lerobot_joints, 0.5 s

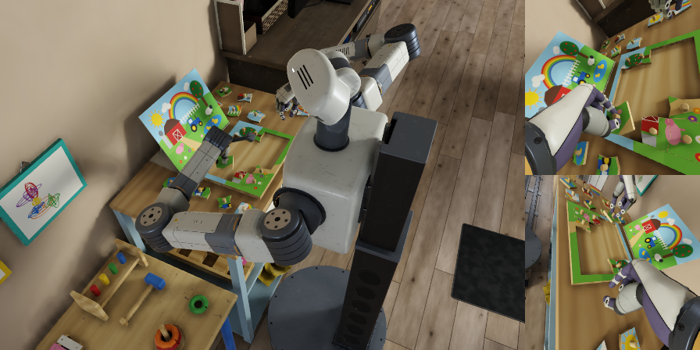R joints 65 106 -89 110 130 -46 -73, 351 -460 74, 2 4 -100, 61 79 4, 8, tips 15 30 124, 15 64 125, 6 43 74, -10 40 66, -21 39 60. L joints 72 9 -87 101 47 -63 43, 462 -158 81, 3 -3 -100, -59 80 -4, 1, tips 15 -36 124, 16 -58 125, 7 -45 63, -10 -42 56, -22 -42 51. Torso joints 582. Base. Camera -130 685 1108, 31 -59 -74, -91 -42 -5
{"right_j1.pos": 65.1, "right_j2.pos": 106.2, "right_j3.pos": -89.1, "right_j4.pos": 109.6, "right_j5.pos": 130.5, "right_j6.pos": -45.9, "right_j7.pos": -72.8, "right_grip.pos": 9, "right_thumb_x.pos": 15.3, "right_thumb_y.pos": 29.9, "right_thumb_z.pos": 124.4, "right_index_x.pos": 15.5, "right_index_y.pos": 63.5, "right_index_z.pos": 125.5, "right_middle_x.pos": 6.2, "right_middle_y.pos": 43.2, "right_middle_z.pos": 74.0, "right_ring_x.pos": -9.8, "right_ring_y.pos": 40.2, "right_ring_z.pos": 66.1, "right_little_x.pos": -21.2, "right_little_y.pos": 38.8, "right_little_z.pos": 59.5, "left_j1.pos": 72.0, "left_j2.pos": 9.3, "left_j3.pos": -87.1, "left_j4.pos": 101.3, "left_j5.pos": 46.5, "left_j6.pos": -63.0, "left_j7.pos": 43.0, "left_grip.pos": 1, "left_thumb_x.pos": 15.0, "left_thumb_y.pos": -35.6, "left_thumb_z.pos": 124.2, "left_index_x.pos": 16.4, "left_index_y.pos": -57.7, "left_index_z.pos": 125.1, "left_middle_x.pos": 6.7, "left_middle_y.pos": -45.3, "left_middle_z.pos": 62.6, "left_ring_x.pos": -10.0, "left_ring_y.pos": -42.4, "left_ring_z.pos": 56.1, "left_little_x.pos": -22.0, "left_little_y.pos": -41.7, "left_little_z.pos": 50.8, "t1.pos": 582.3, "forward.pos": 0.0, "left.pos": 0.0, "turn_left.pos": 0.0}

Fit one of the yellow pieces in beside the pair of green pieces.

{"right_j1.pos": 66.2, "right_j2.pos": 110.3, "right_j3.pos": -95.0, "right_j4.pos": 96.9, "right_j5.pos": 139.0, "right_j6.pos": -41.8, "right_j7.pos": -74.7, "right_grip.pos": 9, "right_thumb_x.pos": 15.7, "right_thumb_y.pos": 29.9, "right_thumb_z.pos": 124.4, "right_index_x.pos": 15.4, "right_index_y.pos": 62.8, "right_index_z.pos": 125.4, "right_middle_x.pos": 6.1, "right_middle_y.pos": 43.2, "right_middle_z.pos": 74.2, "right_ring_x.pos": -9.8, "right_ring_y.pos": 40.2, "right_ring_z.pos": 65.6, "right_little_x.pos": -20.5, "right_little_y.pos": 38.8, "right_little_z.pos": 58.7, "left_j1.pos": 71.9, "left_j2.pos": -3.0, "left_j3.pos": -90.9, "left_j4.pos": 97.1, "left_j5.pos": 55.8, "left_j6.pos": -55.9, "left_j7.pos": 25.9, "left_grip.pos": 0, "left_thumb_x.pos": 16.0, "left_thumb_y.pos": -47.1, "left_thumb_z.pos": 120.6, "left_index_x.pos": 17.8, "left_index_y.pos": -47.7, "left_index_z.pos": 122.0, "left_middle_x.pos": 6.6, "left_middle_y.pos": -45.3, "left_middle_z.pos": 62.4, "left_ring_x.pos": -10.5, "left_ring_y.pos": -41.9, "left_ring_z.pos": 56.7, "left_little_x.pos": -21.7, "left_little_y.pos": -41.7, "left_little_z.pos": 50.6, "t1.pos": 583.0, "forward.pos": 0.0, "left.pos": 0.1, "turn_left.pos": 0.0}
